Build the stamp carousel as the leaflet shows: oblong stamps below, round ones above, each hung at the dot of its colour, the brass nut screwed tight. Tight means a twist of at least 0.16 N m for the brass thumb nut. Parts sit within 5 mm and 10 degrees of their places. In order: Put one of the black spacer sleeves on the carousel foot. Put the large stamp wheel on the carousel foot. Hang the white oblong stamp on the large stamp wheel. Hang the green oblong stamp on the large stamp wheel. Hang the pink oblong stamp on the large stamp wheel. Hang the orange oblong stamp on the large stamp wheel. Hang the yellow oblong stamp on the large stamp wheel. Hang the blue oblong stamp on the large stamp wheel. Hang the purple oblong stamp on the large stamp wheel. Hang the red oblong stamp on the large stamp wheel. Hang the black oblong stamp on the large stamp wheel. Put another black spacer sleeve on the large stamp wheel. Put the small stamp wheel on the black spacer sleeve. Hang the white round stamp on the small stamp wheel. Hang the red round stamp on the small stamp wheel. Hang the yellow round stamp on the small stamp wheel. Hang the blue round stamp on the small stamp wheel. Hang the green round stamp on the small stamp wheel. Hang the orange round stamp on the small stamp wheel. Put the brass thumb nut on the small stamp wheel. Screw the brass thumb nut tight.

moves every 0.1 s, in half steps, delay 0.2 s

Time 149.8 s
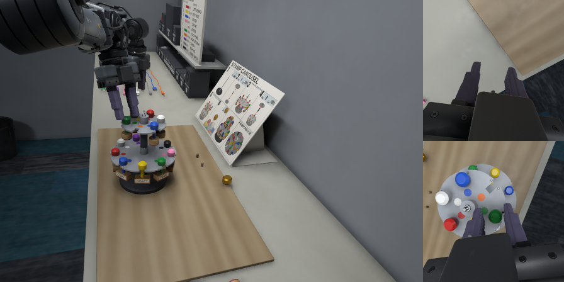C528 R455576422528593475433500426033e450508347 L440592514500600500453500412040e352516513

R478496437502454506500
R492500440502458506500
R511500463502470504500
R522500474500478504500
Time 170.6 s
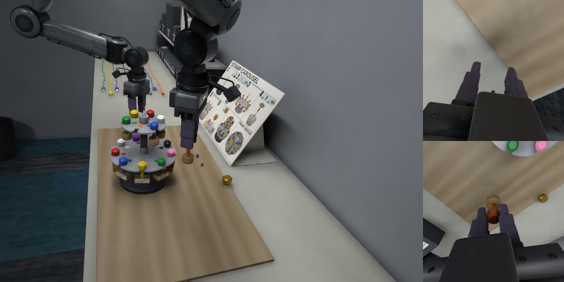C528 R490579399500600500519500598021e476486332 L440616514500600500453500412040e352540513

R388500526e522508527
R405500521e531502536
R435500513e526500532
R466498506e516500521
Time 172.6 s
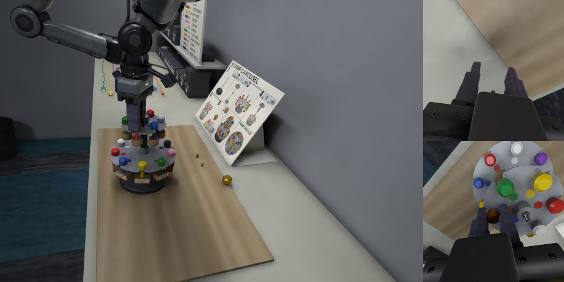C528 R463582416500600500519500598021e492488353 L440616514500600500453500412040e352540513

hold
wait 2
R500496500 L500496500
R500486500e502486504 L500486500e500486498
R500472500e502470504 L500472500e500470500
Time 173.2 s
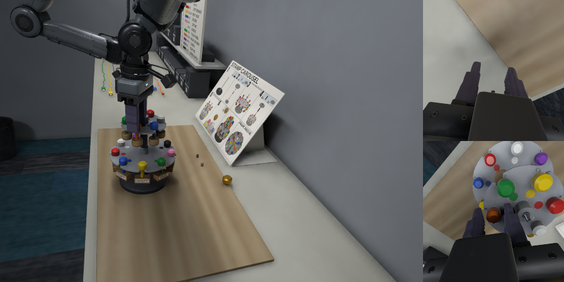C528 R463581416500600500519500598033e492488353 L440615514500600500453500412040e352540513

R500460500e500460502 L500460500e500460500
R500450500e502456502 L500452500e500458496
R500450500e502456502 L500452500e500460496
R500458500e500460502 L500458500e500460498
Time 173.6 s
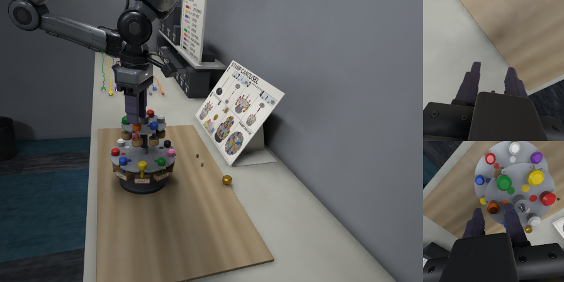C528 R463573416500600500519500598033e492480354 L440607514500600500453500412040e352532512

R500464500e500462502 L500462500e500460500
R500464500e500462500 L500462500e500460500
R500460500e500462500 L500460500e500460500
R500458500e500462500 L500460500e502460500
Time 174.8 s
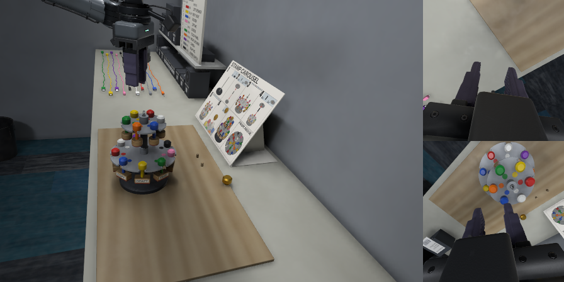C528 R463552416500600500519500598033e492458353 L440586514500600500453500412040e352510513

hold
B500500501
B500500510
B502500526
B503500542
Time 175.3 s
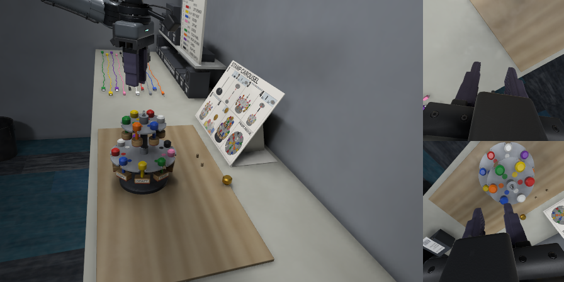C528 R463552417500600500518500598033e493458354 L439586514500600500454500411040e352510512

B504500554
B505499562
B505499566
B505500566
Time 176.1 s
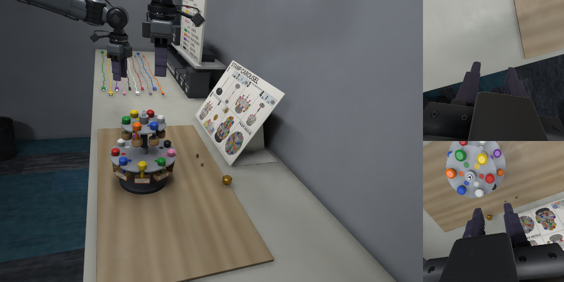C528 R474552443500600500483500598033e523458393 L418586526500600500488500401040e337510494

hold
hold
hold
hold
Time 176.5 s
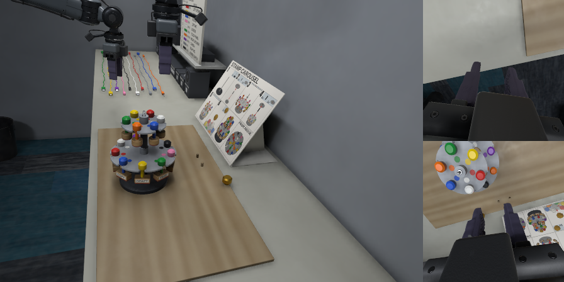C528 R475552445500600500480500598033e526458398 L417586527500600500490500401040e336510492

hold
R506500498500502500500
R514502497500506500500
R531514492500516500500
R549530486500526500511
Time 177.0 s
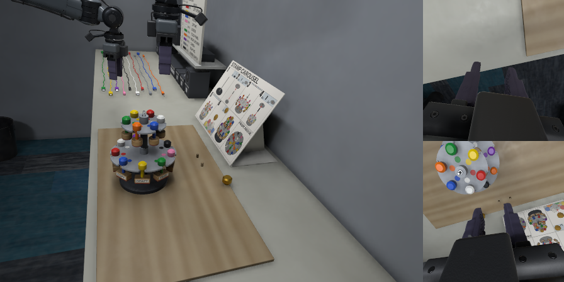C528 R476552445500600500483500598033e526458396 L417586527500600500490500401040e336510492

R565556483500534500500
R575576483500538500500
R577586481500540500500
R579590478500540500500
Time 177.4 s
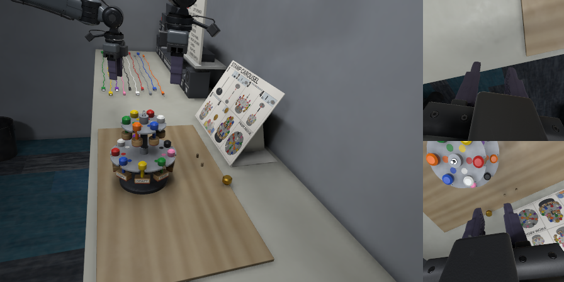C528 R490564442500600500507500600044e523460385 L417586527500600500490500401040e336510492

R579590478502540500500e489520487
R579590480502540498500
R579590480500540498500
R577590483500540500500
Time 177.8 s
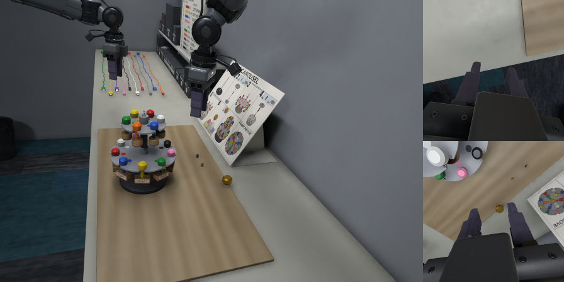C528 R507584437500600500537500593044e520465382 L417586527500600500490500401040e336510492

R573590483502538500500
R567588483502536500500
R549586486500526498500
R532578494500516498500
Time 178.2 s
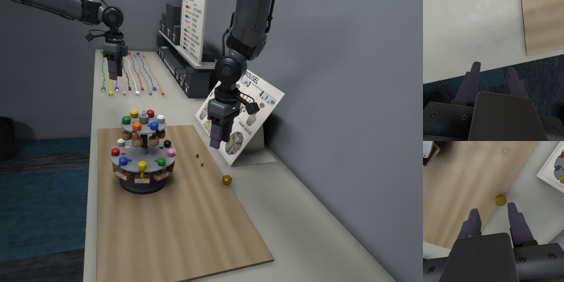C528 R523604432499600500562501578044e517475387 L417586527500600500490500401040e336510492

R514556499
R504530500500502500500
R502512498
R500504498
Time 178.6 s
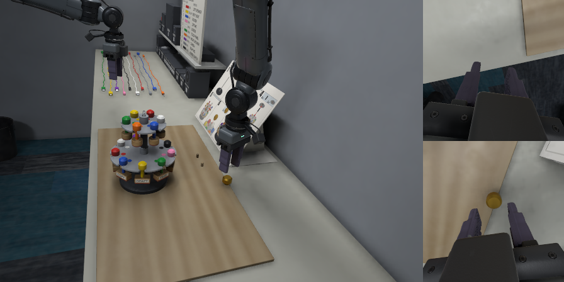C528 R528616432499600500568500573044e513484394 L416586527500600500490500401040e336510492

hold
hold
R500514502
R500532502500502498500e490520525
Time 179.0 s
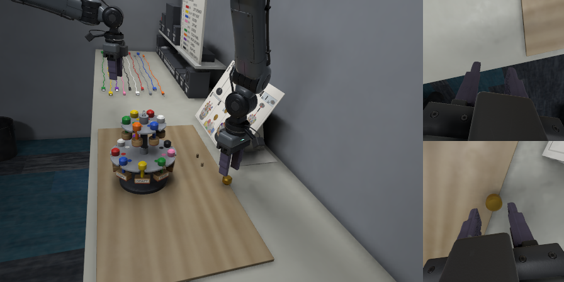C528 R528617432499600500568501573044e513484394 L417586527500600500490500401040e336510492

R496542504e482528531
R498542502502500500460e478530530
R500528498500500500460
R502512498500500500460
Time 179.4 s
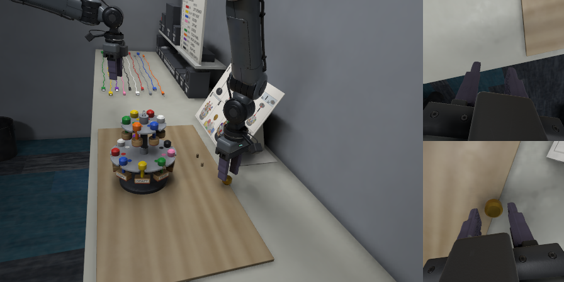C528 R527626432500600500569500573044e509490400 L417586527500600500490500401040e336510492

hold
hold
R500500500500500500471
hold
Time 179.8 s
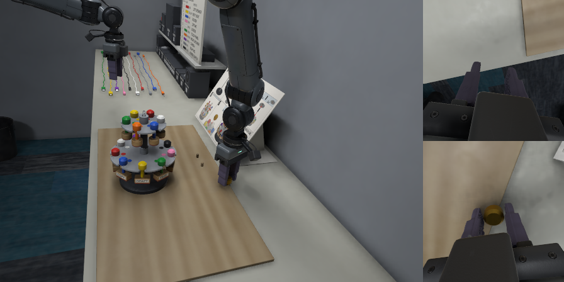C528 R527627432500600500569500573029e508491402 L417586527500600500490500401040e336510492

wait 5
R500488500
R500468500
R502434500
R500402500
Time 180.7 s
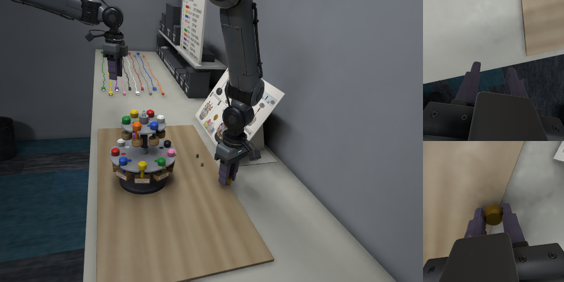C528 R527625432500600500569500573029e510489399 L416586527500600500490500401040e336510492

R496382498500494500500
R484374499500486500500
R458374497498468500500e522418438
R429376495498446502500e514424445
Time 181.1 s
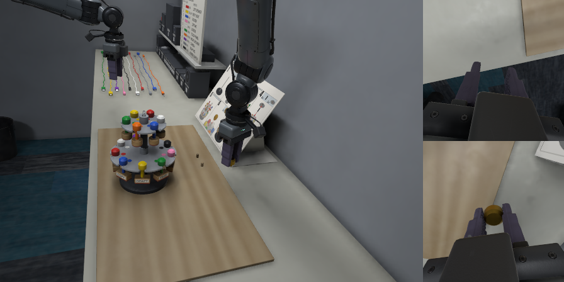C528 R527603432501600500566499575029e517472384 L417586527500600500490500401040e336510492

R405384493498426502500e504436450
R391398490500414502500e499448460
R385432490500408502500
R385466492498408500500
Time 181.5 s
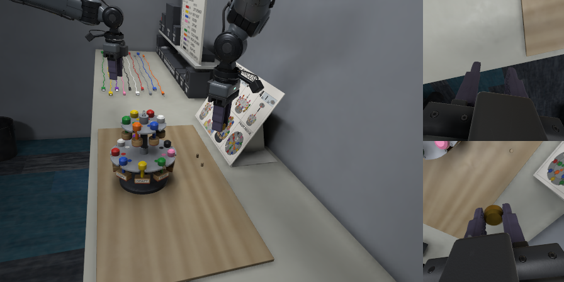C528 R507574430501600500519499598029e519458373 L417586527500600500490500401040e336510492

R383488492498408500500
R387498492500410502500
R391500492500414502500e507528542
R401500491500422500500e503536542
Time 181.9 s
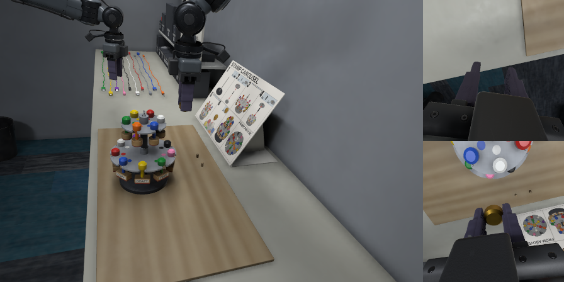C528 R485569429501600500458500591029e519460375 L417586527500600500490500401040e336510492

R429500495500442500500e492540523
R456500495500464502500e491528509
R480498497500484500500e497514508
R494498500500496500500
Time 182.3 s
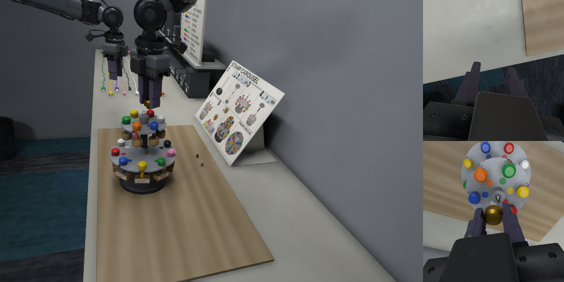C528 R466570427500600500419500558029e519468381 L416586527500600500490500401040e336510492

hold
R502500500
hold
hold
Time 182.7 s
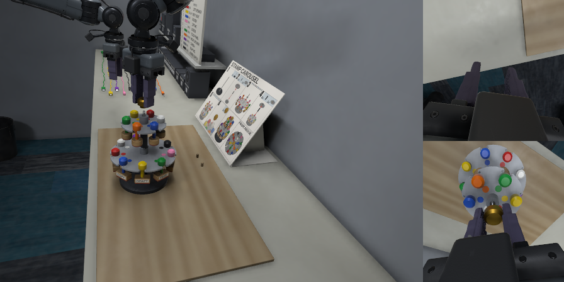C528 R465569427500600500416500555029e519468382 L417586527500600500490500401040e336510492

hold
hold
R502500500
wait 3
R500500500
R500504500
R500508498
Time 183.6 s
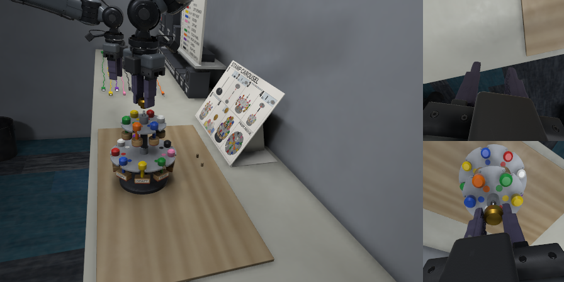C528 R465569427500600500416500555029e519468382 L417586527500600500490500401040e336510492

R500510500
R500510500
R500510500
R500510500
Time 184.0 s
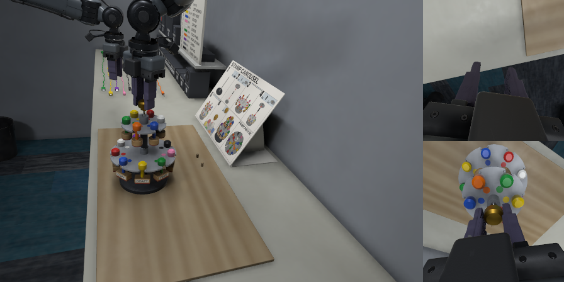C528 R465571427500600500416500555029e518469381 L417586527500600500490500401040e336510492

R500510500
R500510500
R500508500
R500500500
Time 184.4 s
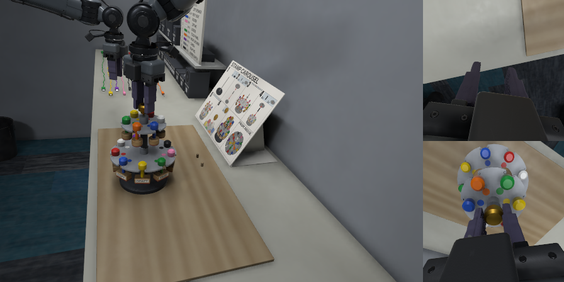C528 R465574427500600500416500555029e518470381 L417586527500600500490500401040e336510492

hold
hold
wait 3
R500500500500522500506
R500500500500546500500
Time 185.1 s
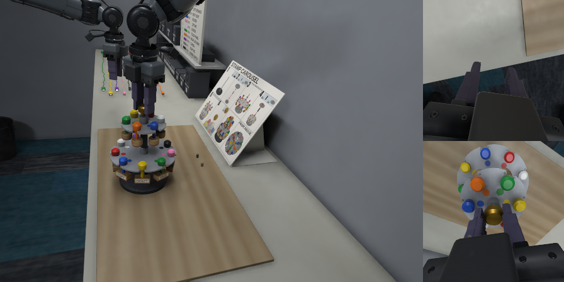C528 R465574427500600500416500555029e518470381 L417586527500600500490500401040e336510492

R500500500500574500500
R500500500500598500500
R500500500500608500500e489510485
R500500500500610500500
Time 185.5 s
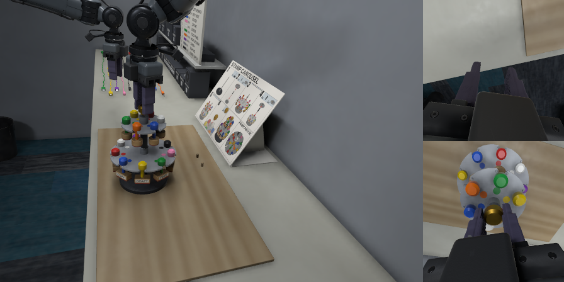C528 R465574427500600500456500590029e516472378 L417586527500600500490500401040e336511492

R500500500500610500500
R500500500500610500500
R500500500500610500500
R500500500500610500500e489508489
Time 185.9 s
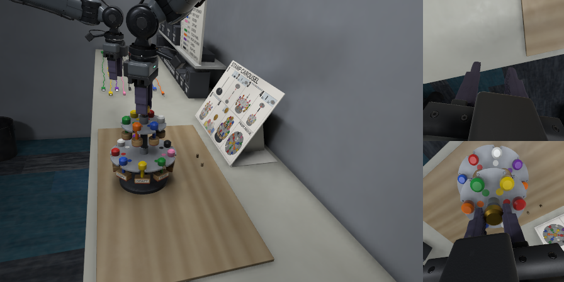C528 R465574427500600500538500592029e513475374 L417586527500600500490500401040e336511492

R500500500500610500500
R500500498500610500500
R500500498500610500500
R500500498500610500500e491506491
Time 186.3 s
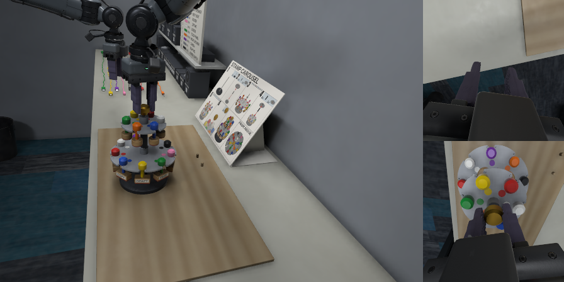C528 R465574427500600500594500533029e510477371 L417586527500600500490500401040e336511492

R500500498500610500500
R500500498500610500500
R500500498500610500500
R500500498500606500500e489506491
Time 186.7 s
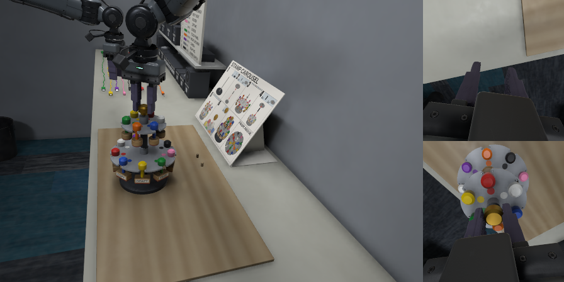C528 R465574427500600500587500451029e507478368 L417586527500600500490500401040e336511492

R500500500500586500500
R500500500500560500500
R500500500500530500500
R500500500500510500500
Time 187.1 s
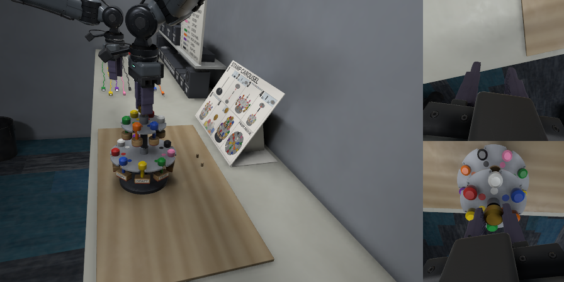C528 R465574427500600500540500408029e505480366 L417586527500600500490500401040e336510492

hold
hold
R500500500500500500510
R500500500500500500509
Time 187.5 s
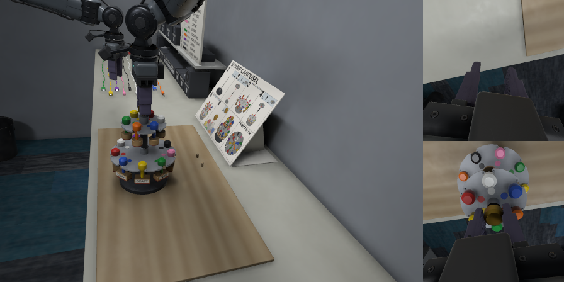C528 R465574427500600500535500407029e505480366 L417586527500600500490500401040e336510492

hold
hold
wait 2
R498500500500496500500
R498500500500478500500
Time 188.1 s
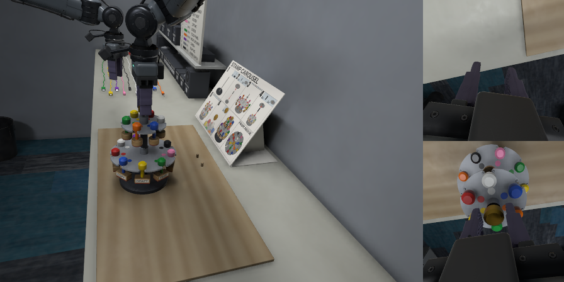C528 R465574427500600500535500407038e505480366 L417586527500600500490500401040e336510492

R500500500500456500500
R502500500500426500500
R500500500500402500500e515490511
R500500500500392500500
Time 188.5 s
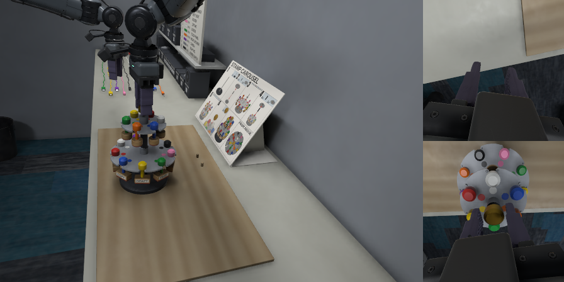C528 R465574427500600500565500424038e506479367 L417586527500600500490500401040e336510492

R500500500500390500500
R500500500500390500500
R500500500500390500500e515490517
R500500500500392500500
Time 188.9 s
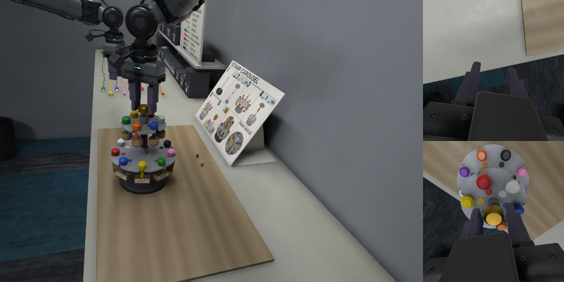C528 R465574427500600500599500487038e508478369 L417586527500600500490500401040e336510492

R500500500500392500500
R500500498498390500500
R502500500500390500500e513488519
R500500500500390500500
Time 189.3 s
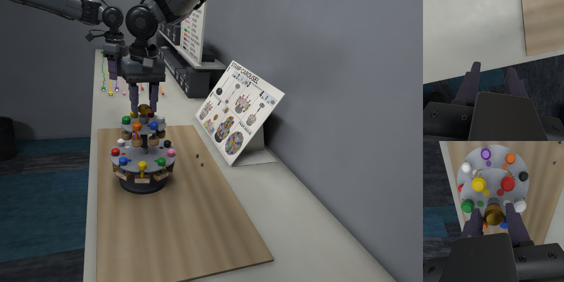C528 R465574427500600500569500572038e511476372 L417586527500600500490500401040e336511492

R500500500500390500500
R500500500500390500500e513488519
R502500500500390500500
R500500500500390500500
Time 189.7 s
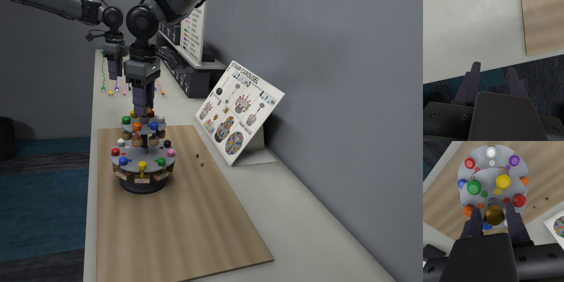C528 R465574427500600500502500600038e515473376 L416586527500600500490500401040e336510492

R498500500500394500500
R500500500500414500500e513488519
R500500500500440500488
R500498500500470500500
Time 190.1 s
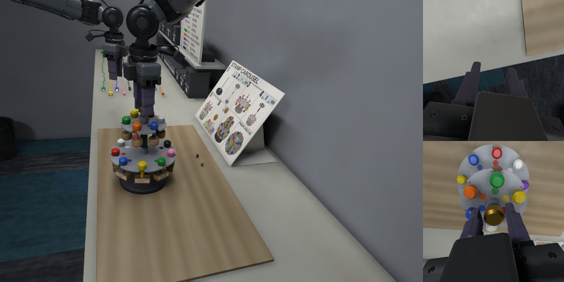C528 R465574427500600500429500570038e517471381 L417586527500600500490500401040e336510492

R500500500500492500500
hold
R500500500
hold
